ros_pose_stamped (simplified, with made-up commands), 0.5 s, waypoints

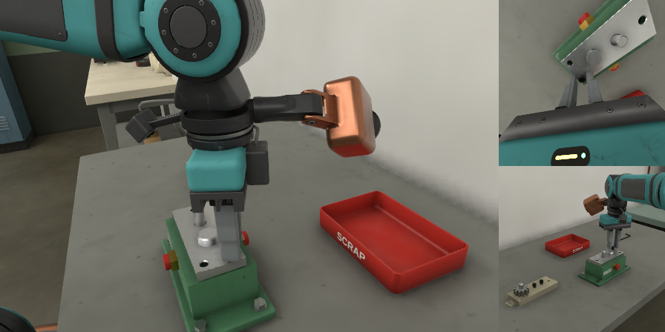R 414 -359 93, 0 0 -100, 58 81 0, 19. Camera 279 -635 323, 47 78 -42, 84 -54 -7
pose: {position: {x: 0.4141, y: -0.3591, z: 0.0926}, orientation: {x: -0.306, y: -0.952, z: 0.000, w: 0.001}}
gripper: {position: 0.0188}

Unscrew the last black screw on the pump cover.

pose: {position: {x: 0.4144, y: -0.3587, z: 0.0931}, orientation: {x: -0.809, y: -0.588, z: 0.000, w: -0.001}}
